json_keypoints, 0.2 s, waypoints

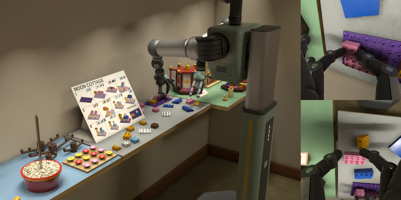R 357 -231 855, 1 0 -100, -17 99 -1, 31, tips 0 -26 145, 23 101 130, 0 24 146, -23 103 129. L 571 -168 828, -3 -37 -93, 1 93 -37, 19, tips 0 17 143, 23 -78 145, 0 -19 147, -23 -78 145. Base. Camera -749 1889 1603, 54 -78 -32, -82 -57 0
{"right": {"points": [356.5, -230.5, 975.2, 361.7, -256.4, 855.3, 352.9, -205.7, 855.0], "thumb": [0.0, -25.6, 145.1], "index": [23.0, 101.4, 130.3], "middle": [0.0, 23.5, 146.5], "ring": [-23.0, 103.0, 128.7]}, "left": {"points": [574.5, -123.2, 939.4, 571.5, -150.1, 820.8, 571.2, -186.0, 835.3], "thumb": [0.0, 17.5, 143.4], "index": [23.0, -77.8, 144.7], "middle": [0.0, -18.9, 147.1], "ring": [-23.0, -78.1, 144.5]}, "base": [0.0, 0.0, 0.000]}

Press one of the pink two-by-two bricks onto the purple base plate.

{"right": {"points": [356.4, -230.1, 975.3, 361.7, -255.8, 855.5, 352.6, -205.3, 855.2], "thumb": [0.0, -25.5, 145.2], "index": [23.0, 103.3, 129.3], "middle": [0.0, 23.9, 146.5], "ring": [-23.0, 102.3, 128.4]}, "left": {"points": [575.6, -122.7, 927.0, 572.8, -156.4, 811.2, 572.6, -178.7, 820.2], "thumb": [0.0, -9.7, 129.6], "index": [23.0, -77.4, 144.9], "middle": [0.0, 28.7, 112.6], "ring": [-23.0, -79.0, 144.4]}, "base": [0.3, -0.2, -0.001]}
